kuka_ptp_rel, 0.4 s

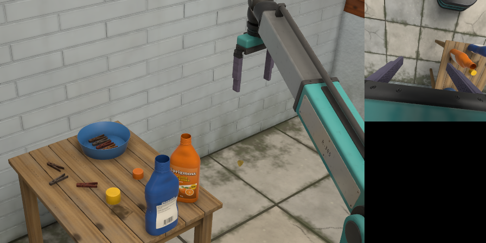R joints 24 105 282 0 -105 -24, 760 -312 1103, 0 0 -100, 0 100 0, 128. Torso joints 646. Camera -307 836 1887, 66 -54 -52, -62 -79 3

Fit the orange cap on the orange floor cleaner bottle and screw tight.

PTP_REL {A1 -1.28, A2 -0.35, A3 5.8, A4 -0.33, A5 -0.32, A6 -5.29}
GRIP(88.0)
